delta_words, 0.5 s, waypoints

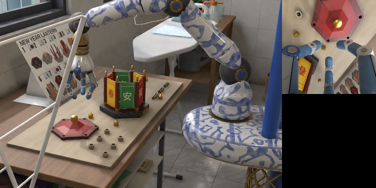R -195 536 1368, 1 100 -1, -87 1 49, 38, tips 0 -27 147, 23 13 147, -24 13 146. Base. Camera 671, 1 36 93, 100 -3 0

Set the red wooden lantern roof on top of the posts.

R left 29 down 38 near 36 ccw 9 tipleft 1 close 1t500501500i500500500m500500501 B500500500
